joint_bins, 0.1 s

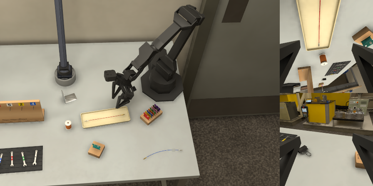R joints -85 -1 154 74 91 24, 267 -588 139, 93 35 -10, 35 -94 1, 66. L joints 56 -27 145 0 29 -27, 223 225 111, 30 -46 -83, 95 17 25, 66. Camera 1200 125 1571, -57 12 -81, 10 99 7

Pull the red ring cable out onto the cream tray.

128 128 128 128 128 128 255 128 128 128 128 129 128 255
